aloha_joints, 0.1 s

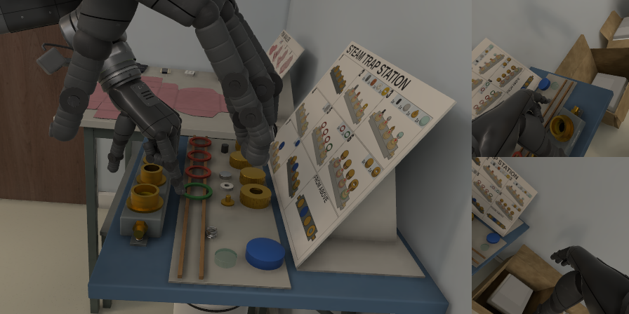R joints 106 60 -55 99 -101 104 -146, 472 -340 283, 0 0 -100, 100 0 0, 96, tips 15 -12 123, 21 106 124, 4 106 125, -13 107 122, -28 104 102. L joints 109 25 -96 113 69 -66 65, 447 -23 82, 0 0 -100, -86 51 0, 72, tips 15 12 123, 15 -106 124, 6 -44 74, -10 -40 66, -21 -39 59. Torso joints 248. Base. Camera 478 -603 386, 15 90 -41, 99 -12 11
[1.909, 0.440, -1.677, 1.981, 1.210, -1.157, 1.132, 0.75, 0.015, 0.012, 0.123, 0.015, -0.106, 0.124, 0.006, -0.044, 0.074, -0.010, -0.040, 0.066, -0.021, -0.039, 0.059, 1.846, 1.055, -0.956, 1.732, -1.756, 1.815, -2.555, 1.00, 0.015, -0.012, 0.123, 0.021, 0.106, 0.124, 0.004, 0.106, 0.125, -0.013, 0.107, 0.122, -0.028, 0.104, 0.102, 0.248, 0.000, 0.000, 0.000]

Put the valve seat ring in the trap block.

[1.900, 0.455, -1.693, 1.945, 1.180, -1.192, 1.196, 0.53, 0.015, -0.004, 0.125, 0.015, -0.090, 0.125, 0.006, -0.044, 0.074, -0.010, -0.040, 0.066, -0.021, -0.039, 0.059, 1.846, 1.054, -0.956, 1.731, -1.756, 1.815, -2.555, 1.00, 0.015, -0.012, 0.123, 0.021, 0.106, 0.124, 0.004, 0.106, 0.125, -0.013, 0.107, 0.122, -0.028, 0.104, 0.102, 0.248, 0.000, 0.000, 0.000]
